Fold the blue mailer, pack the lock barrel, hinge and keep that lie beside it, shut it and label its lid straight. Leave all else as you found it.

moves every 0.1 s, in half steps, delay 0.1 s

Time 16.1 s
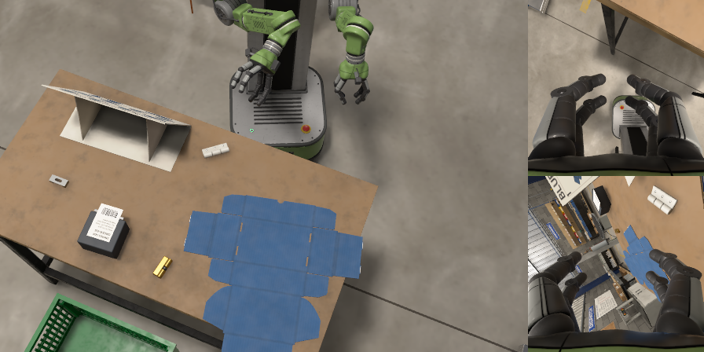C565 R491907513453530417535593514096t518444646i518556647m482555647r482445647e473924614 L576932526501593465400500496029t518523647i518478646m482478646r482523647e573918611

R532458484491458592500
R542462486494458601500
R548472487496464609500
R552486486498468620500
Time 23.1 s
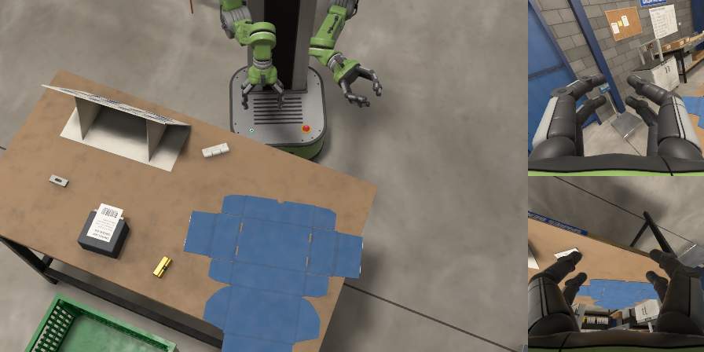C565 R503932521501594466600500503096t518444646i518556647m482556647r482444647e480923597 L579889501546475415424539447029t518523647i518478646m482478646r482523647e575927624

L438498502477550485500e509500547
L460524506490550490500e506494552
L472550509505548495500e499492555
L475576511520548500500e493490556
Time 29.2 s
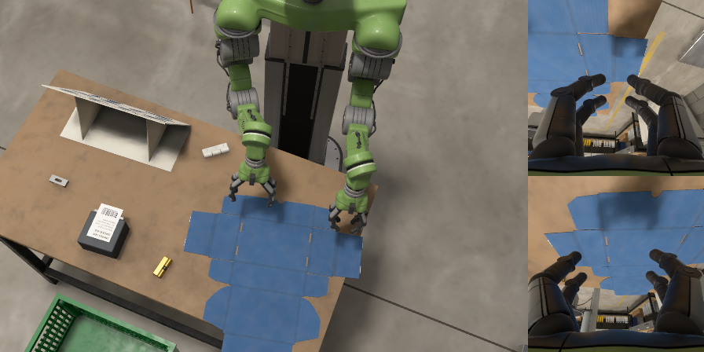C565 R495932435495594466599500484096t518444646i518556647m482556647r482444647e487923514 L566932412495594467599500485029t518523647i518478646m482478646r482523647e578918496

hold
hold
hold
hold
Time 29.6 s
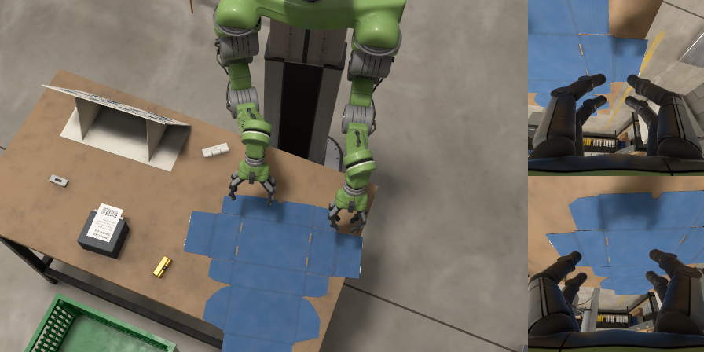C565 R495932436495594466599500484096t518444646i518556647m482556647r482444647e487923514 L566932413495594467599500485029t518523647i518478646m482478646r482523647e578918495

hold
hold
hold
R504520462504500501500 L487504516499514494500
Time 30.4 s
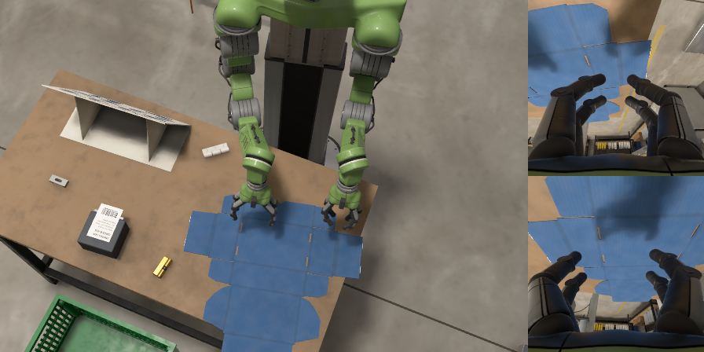C565 R497942417494597475599502484096t518444646i518556647m482556647r482444647e489921498 L560934418496595468593492464029t518523647i518478646m482478646r482523647e578918501

R509558408510500500500e509488418 L470510537500536488500e498504520
R506570432513500498500e504488440 L468510536500534488500e500500520
R504586462515500497500e501496474 L469512534500534488500e500500520
R501582486511500498500 L469512534501534486500
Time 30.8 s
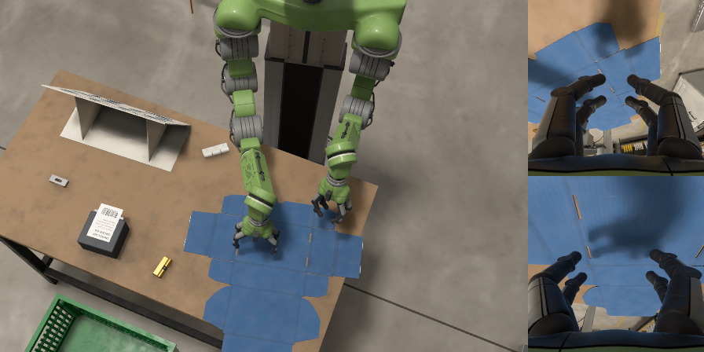C565 R498957403495599486599503484096t518444646i518556647m482556647r482444647e491919485 L554937425497595469580484442029t518523647i518478646m482478646r482523647e578919506

R498568498504500499500 L469510534501536486500
R500556502 L469514534501536486500
R499552504 L469512534500536488500
R497552505e500528508 L467514530502534488500e503496515
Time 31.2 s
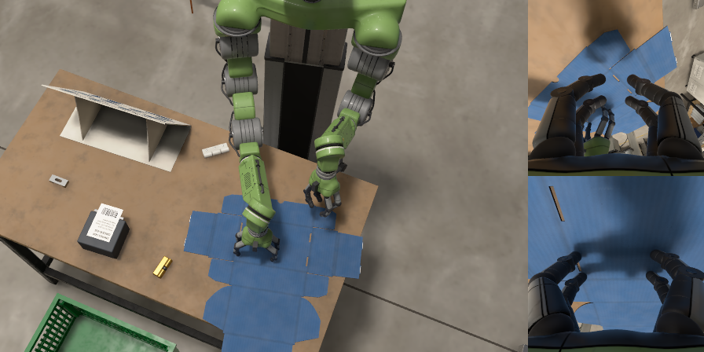C565 R498965402498599487599500485096t518444646i518556645m482556647r482444647e490920484 L547939433499595469561476424029t518523647i518478646m482478646r482523647e578921509

Re502526509 L468516526503534486500e503494513
L469516524503534486500e504500511
R497550505t500501502i500500503e503518513 L467516524503536486500e500508508
Re503520515 L466516526503536486500e502502509
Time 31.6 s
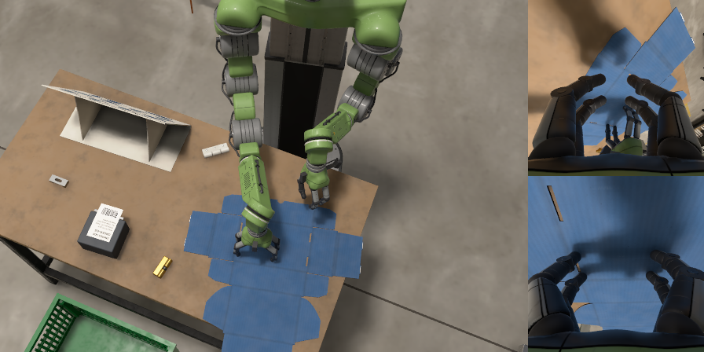C565 R498965402498599487599500485096t519443646i518556645m482556647r482444647e490921483 L541942439501595470538472412029t518523647i518478646m482478646r482523647e578921512

Ri500501504 L466516526502534488500e506498511
L468530526502534488500
Rt500501501 L471548523506532489500
L481574514510522492500
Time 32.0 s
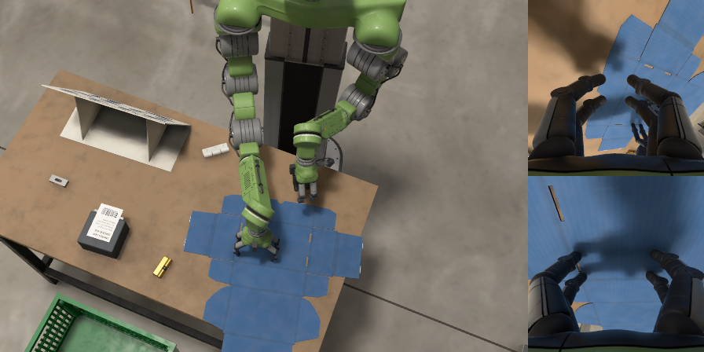C565 R498964402498599487599500485096t519444647i518556646m482556647r482444647e490920483 L535948446502596471513471405029t518523647i518478646m482478646r482523647e579922514

Ri500501503 L491588502513510498500
L499566496510502500500
hold
hold
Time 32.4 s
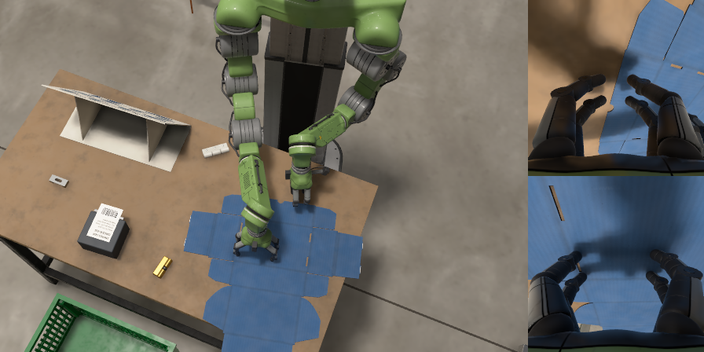C565 R498964402498599487599500485096t519444647i518556646m482556647r482444647e490920483 L534960447502597477508477403029t518523647i518478646m482478646r482523647e580926514

L499502496
L499504494
L498512487
Rt499500501 L497518483
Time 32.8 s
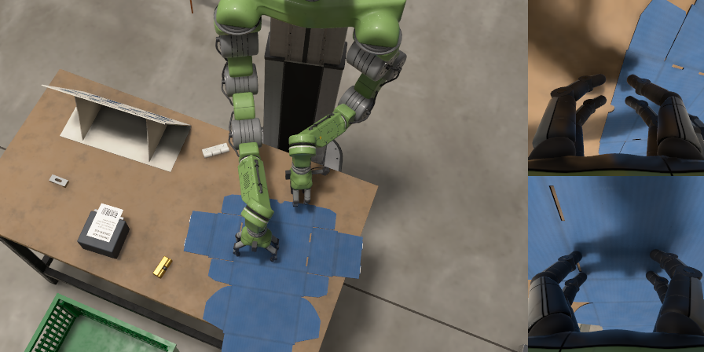C565 R498964402498599487599500485096t519444647i518556647m482556647r482444647e490920483 L534961447502597477508477403029t518523647i518478646m482478646r482523647e580926514

Rt499500500 L498524481
L496522481
L497518477
L497512475498500502500
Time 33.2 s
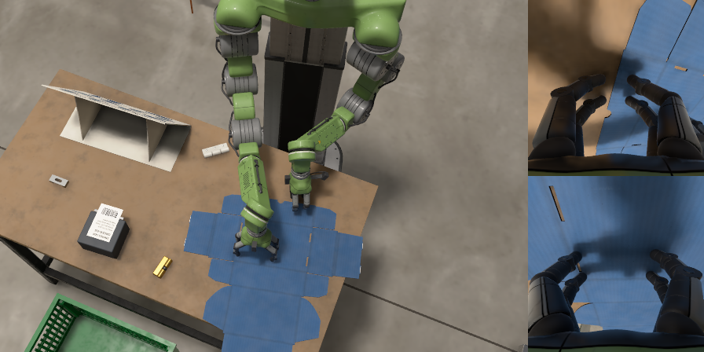C565 R498964402499599487599499485096t518444646i518556647m482556647r482444647e490920483 L533964444502597477508477403029t518523647i518478646m482478646r482523647e579928513

L497504483486500499500
L498502491472500498500
L498500498462500496500i500499501m500499501
L498498500463498501500
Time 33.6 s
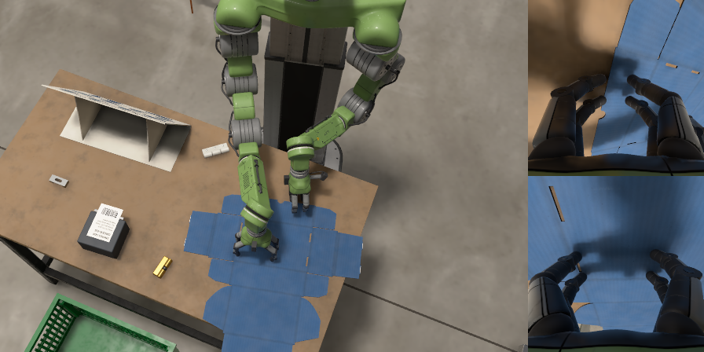C565 R498964402499599487599499485096t518444646i518556647m482556647r482444647e490920483 L533964443503592461508461408029t518523647i518477646m482477646r482523647e582931517

L503498496475498513500
L506498493488500528500
L508498491494500538500
L508498491496500540500i500499500m500504499
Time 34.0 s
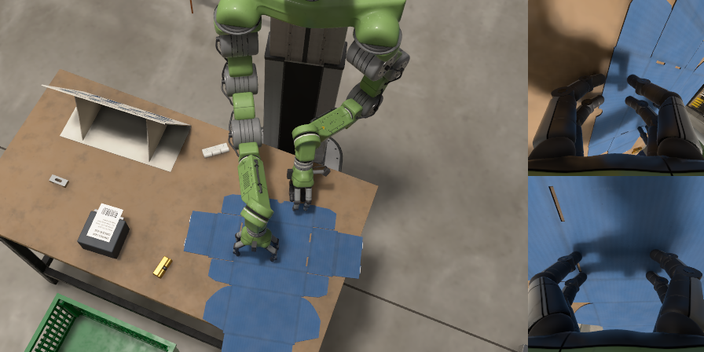C565 R498964402499599487599499485096t518444646i518556647m482556647r482444647e490920483 L533962443489586450516452414029t518523647i518478647m482474648r482523647e590933526

L508500491498500540500
L506500493498500538500m500501499
L506502493496500538500
L504502491497502536500
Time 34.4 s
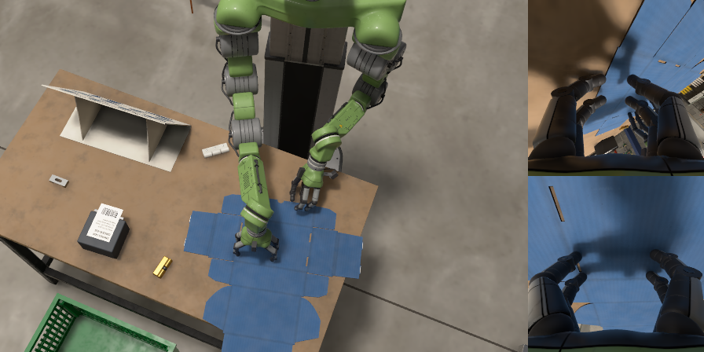C565 R498964402499599487599499485096t518444646i518556647m482556647r482444647e490920483 L534961442466579448529456415029t518523647i518478647m482477646r482523647e594932537

L502504488499514524500
L499504485500526510500
L495504483500534502500
Rt500500501 L495504483500536500500
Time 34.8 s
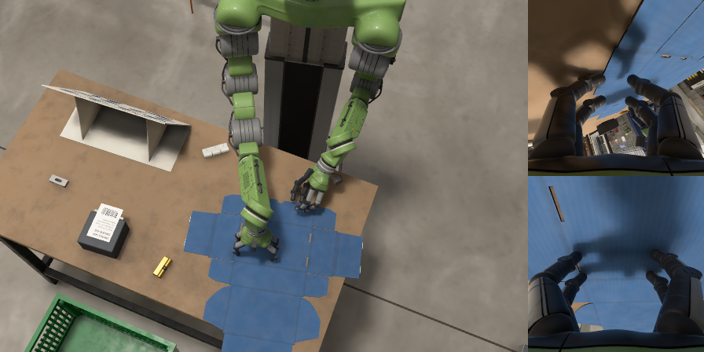C565 R498964402499599487599499485096t518444646i518556647m482556647r482444647e490920483 L534961441450574454520459411031t518523647i518476647m482477646r482523647e589933539

L494504480500538498500
Ri500502502 L494504480500536498500
L493502484499536496500i500504500
L493500486497534493500i500507499
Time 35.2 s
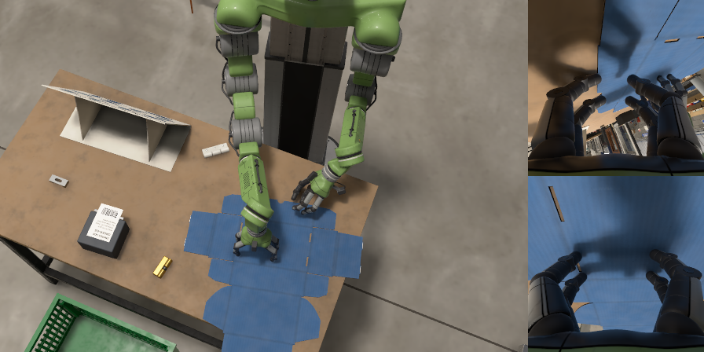C565 R498964402499599487599499485096t518444647i518556647m482556647r482444647e490920483 L533960440441574468497459409036t518523647i518470647m482477646r482523647e585934532

L492498488496534491500i500509499
L490492490494532489500i500512498
L489482485491522482500i500514498
L488472481489510473500i500517497
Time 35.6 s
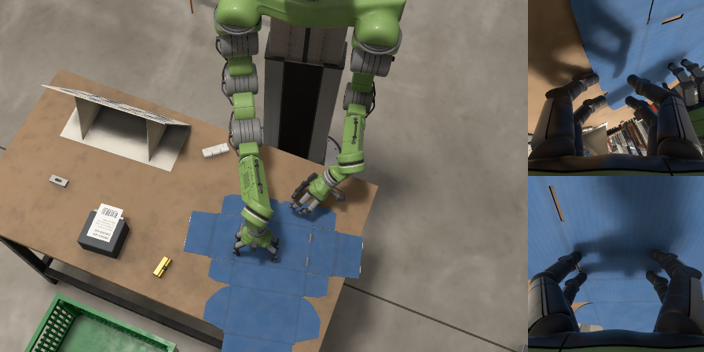C565 R498964402499599487599499485096t519444647i518556647m482556647r482444647e490920483 L532958440442578478475457413040t518523647i518467649m482477646r482523647e583934524

L487472475490498471500i500520496
Ri500502501 L487476473488488471500i500523495
R499554506503500507500 L490480471487484473500i500526493
L490482471487482475500i500530492
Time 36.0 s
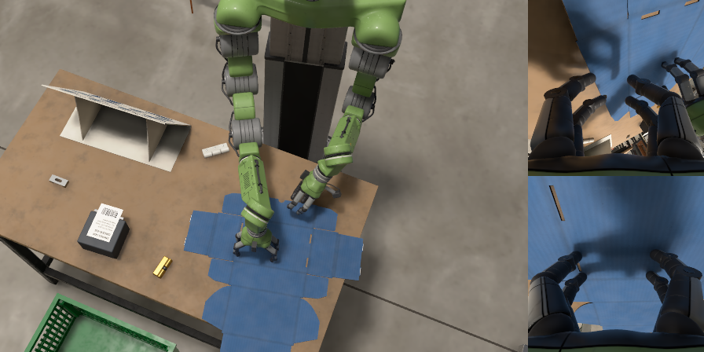C565 R498964401498599487599500483096t519444647i518557646m482556647r482444647e490920482 L531954438460587470471457414044t518523647i518463649m482477646r482523647e583933519

L491488476491488486500i500532491
Li500534490
Ri500500502 L495502485496500499500i500535489
Li500535489
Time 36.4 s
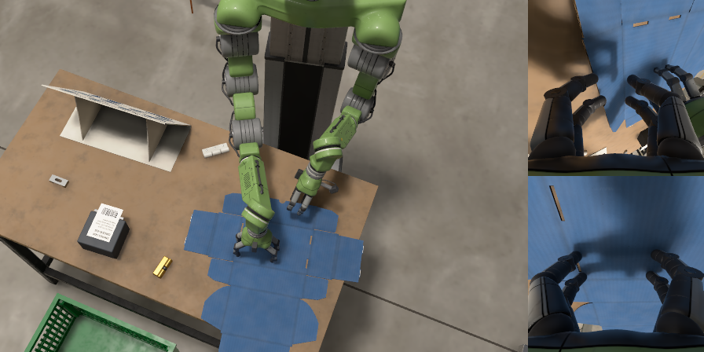C565 R498964401498599487599500483097t519444647i518557646m482556647r482444647e490920482 L531952437468588465473457414038t518523647i518469647m482477646r482523647e582932517

Rt499500500 Li500534489
Ri500499502 Li500533489
Li500529491
L493510482i500521494
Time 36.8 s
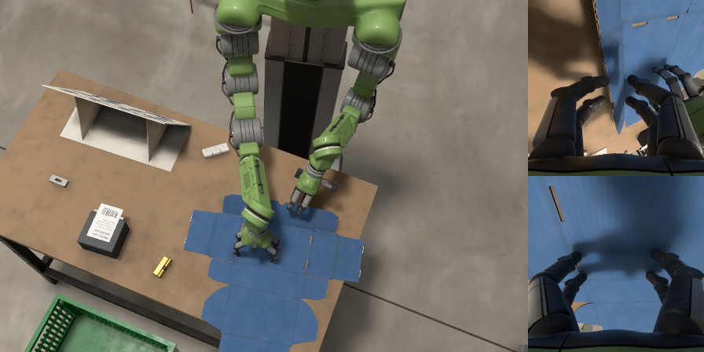C565 R498964401498599487598499482097t518444646i518557646m482556647r482444647e490920482 L531951436469588464473456414013t518523647i518494638m482477646r482523647e582932517

Li500509500
Rt499500501i500498502 Li500498505
R498552510 L496506491500500500500i500491507
L496500479500494492500i500488507
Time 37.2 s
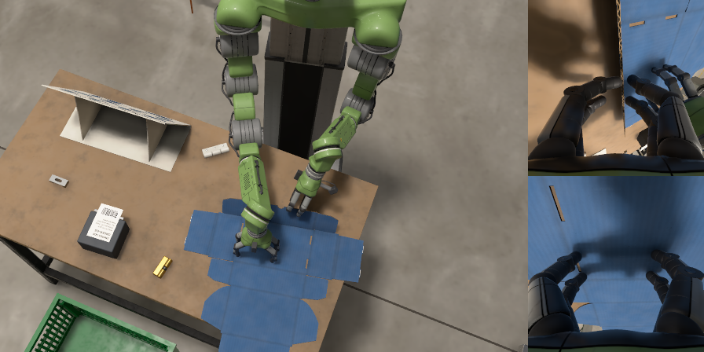C565 R498964401498599487598500483097t518444646i518557646m482556647r482444647e490920482 L530952435468588464473455415011t518523647i518496641m482477646r482523647e582932517

L495492462498484479500i500488505
L490486447501478474500i500490503
Ri500497503 L486484436505476475500i500494501
L485490423512478480500i500498500
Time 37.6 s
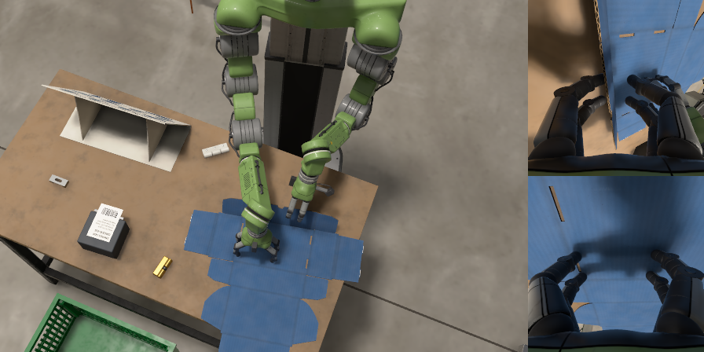C565 R498964401498599487598500482097t518444646i518557646m482556647r482444647e490920482 L529950427486592463478460411031t518523647i518476648m482477646r482523647e575929506

L485498413515484487500i500502499
L485516411516490493500
L487536416515496497500m500502500
Ri500496503 L488556430511498498500i500505498
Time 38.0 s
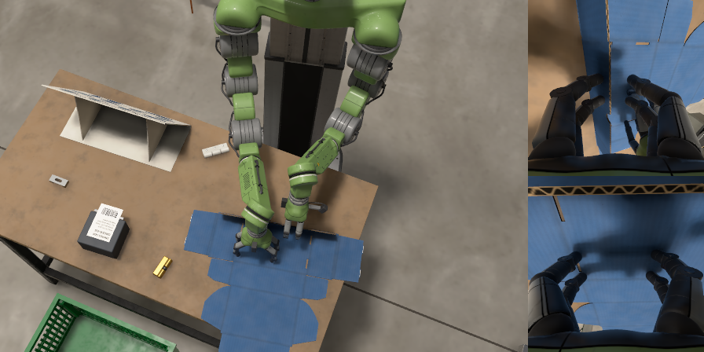C565 R498964401498599487598499483097t518444647i518557646m482556647r482444647e490920483 L527952411495596473483472405033t518523647i518474648m482475647r482523647e565922488

L490568449506500499500m500503500
Rt500500501 L497532485502496498500i500508498m500505500
Ri500496502 L505486517500490500500i500512499m500509501
Rt501500501 L510454531498480500500i500511499m500508501
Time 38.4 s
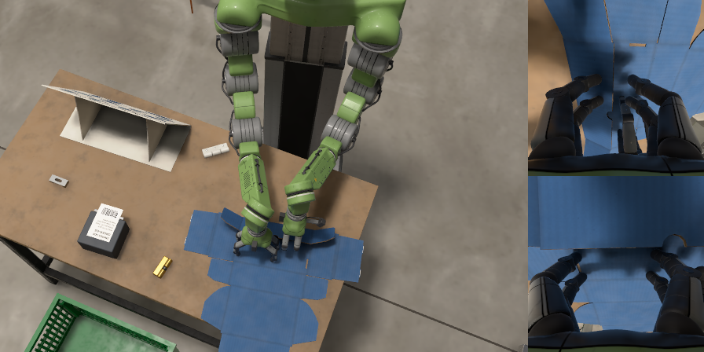C565 R498964401499599487599499483097t518444647i518557647m482556647r482444647e490920483 L527955409496597477485477404030t518523647i518477646m482476646r482523647e564921485

Ri500495502 L513432535496470499500i500503500
L517436526500462502500i500498501
L521448508503462507500i500496501
L527468489508464512500m500500499e508474491
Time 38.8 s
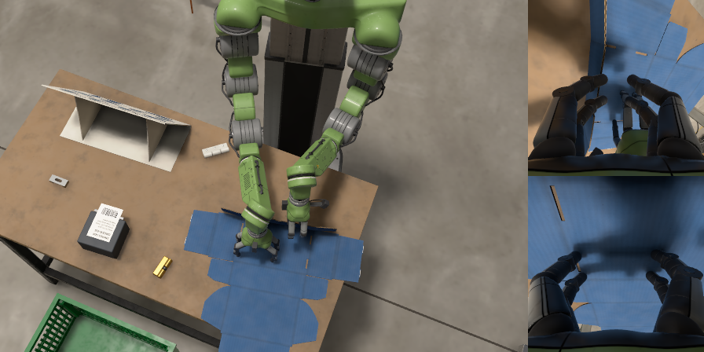C565 R498964401498599488599500484097t519444647i518557646m482556647r482444647e490920482 L530942414499597476509476403028t518523647i518479646m482480647r482523647e565915488

Ri500494502 L529484477509466516500m500497500e511484484
L532494472509466516500
L533498470509466518500
L531498470509466518500
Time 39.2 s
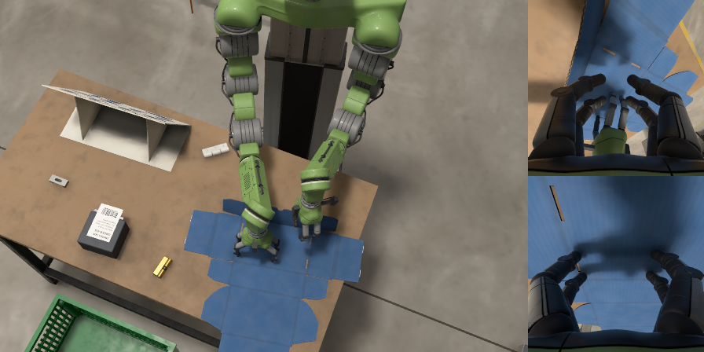C565 R499964401498599488599500484097t519443647i518557646m482556647r482444647e490920482 L537939410492598481534485407029t518523647i518478646m482478647r482523647e568912485

Ri500494503 L531498470509466518500m500499500
Rt499501500 L531498470509466518500
L531500470509468518500
Ri500493503 L531498470509468518500
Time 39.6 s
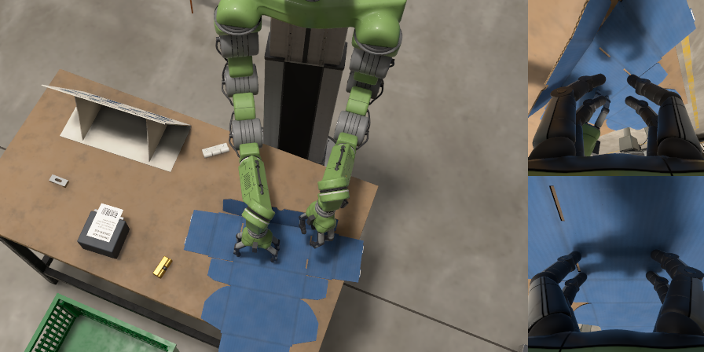C565 R499964401498599488599500484097t519443646i518557646m482556647r482444647e490920482 L543938405484597484557496418029t518523647i518478646m482477647r482523647e572909482

L533498470509466518500
Rt499502501 L533500470509466516500
L530502465511468517500
L524510450516470511500
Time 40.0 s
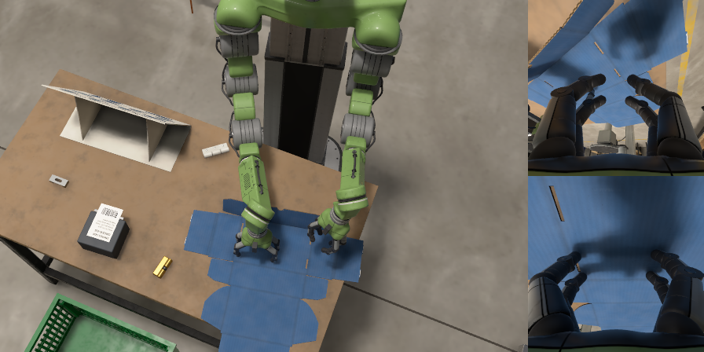C565 R499964401498599488599499484097t518443646i518557646m482556647r482444647e490920483 L550937400475596485574509434029t518523647i518478646m482477647r482523647e576907478

Ri500492503 L520520431521472506500
L515528415526474501500
L512534409531478500500
L509538414529480498500
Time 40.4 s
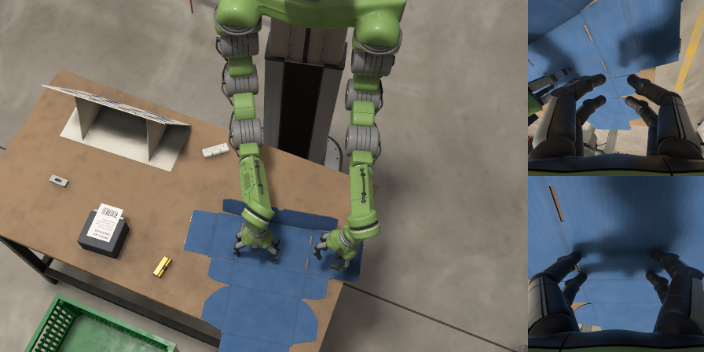C565 R499964401498599488599500483097t518443646i518557646m482556647r482444647e490920483 L554942385473596499584523451029t518523647i518478646m482477647r482523647e577897460

Rt500503501 L508542422525482497500
Ri500491504 L504554440517486495500
L497578465506492493500
L493588486500498492500
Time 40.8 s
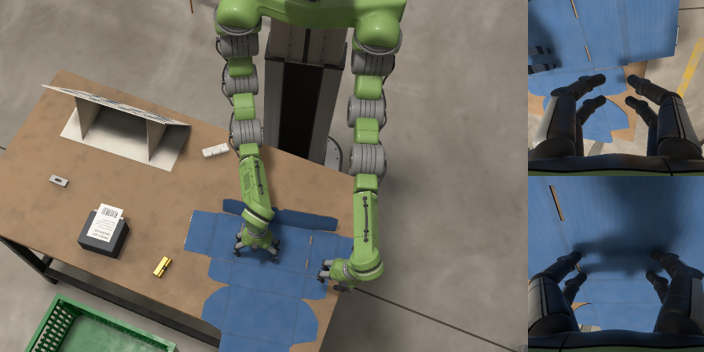C565 R499964401499599488599499484097t519443646i518557646m482556647r482444647e490920483 L556953374475596511589527463029t518523647i518478646m482477647r482523647e576890443

Ri500491503 L493560496497500495500
hold
hold
Ri500490503
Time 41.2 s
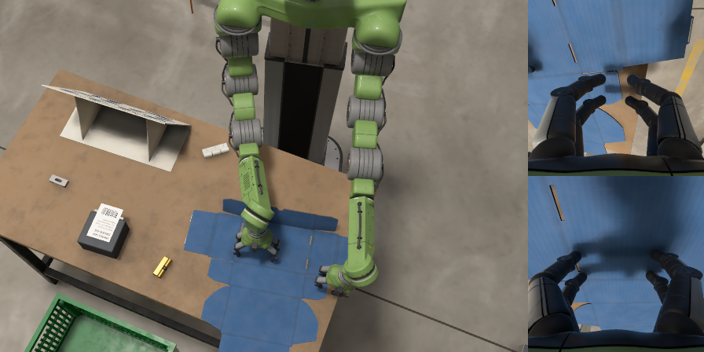C565 R499964401499599488599499484097t519443646i518557647m482556647r482444647e490920483 L555960374477597509590525463029t518523647i518478646m482477647r482523647e576893444

Rt499504501
hold
L497504493
L496506491
L496508491
